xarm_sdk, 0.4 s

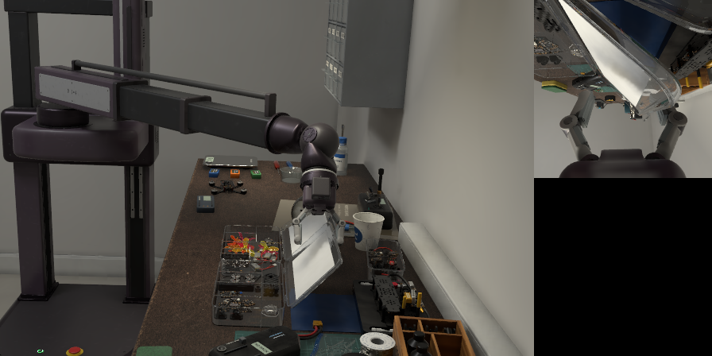R 834 656 106, 62 -2 -78, 4 100 0, 59. Camera 1912 525 509, -97 3 -26, 2 100 4
arm.set_servo_cartesian([834.4, 656.0, 106.5, 179.9, 38.6, 177.9])
arm.set_gripper_position(722)

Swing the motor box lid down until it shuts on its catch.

arm.set_servo_cartesian([829.6, 610.5, 141.0, 179.8, 52.5, 177.9])
arm.set_gripper_position(536)
